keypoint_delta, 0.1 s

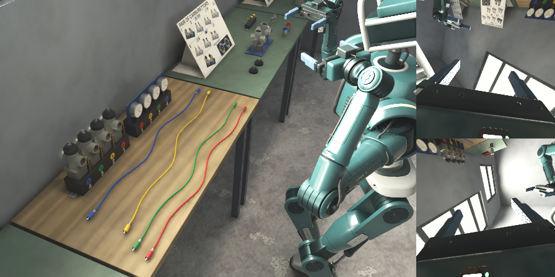R 347 583 1394, -73 7 -68, 69 2 -73, 110. L 319 489 967, -33 10 94, -93 13 -34, 110. Base. Camera 1023, 0 64 77, 100 -1 0

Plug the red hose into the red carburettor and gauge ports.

R499500500 L499500500500500500500499500 B533525474
